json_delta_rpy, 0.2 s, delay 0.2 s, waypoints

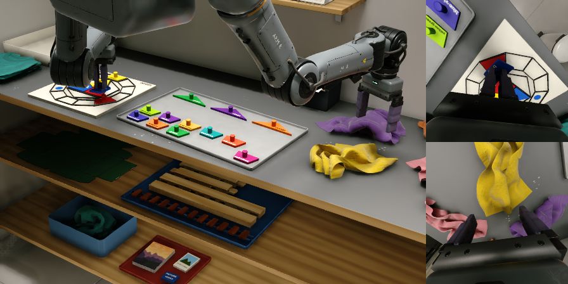R 607 -236 124, 0 0 -100, 15 99 0, 94. L 252 533 73, 0 0 -100, -72 70 0, 13. Base. Camera -629 -980 768, 59 66 -46, 75 -66 2

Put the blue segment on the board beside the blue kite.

{"right": {"position": {"x": 0.1, "y": 0.0, "z": 0.0}, "rotation": {"roll": 0.0, "pitch": 0.0, "yaw": 0.6}}, "left": {"position": {"x": -27.7, "y": 101.7, "z": 0.0}, "rotation": {"roll": 0.1, "pitch": 0.1, "yaw": 16.4}, "grip": 0.00}, "base": {"forward": -0.1, "left": 0.0, "turn_left": 0.0}}
